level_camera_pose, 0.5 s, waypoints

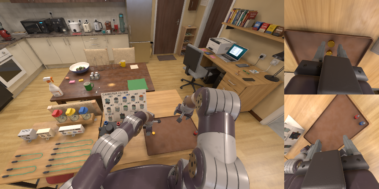R 277 637 450, 8 95 30, 90 6 -44, 74. L 49 882 451, -1 100 -1, -4 1 100, 42. Base. Camera 1689, 0 69 72, 100 0 0
R569659362508595530590506456074 L512720363499600499496501600042 B500500500

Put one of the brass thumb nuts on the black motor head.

hold
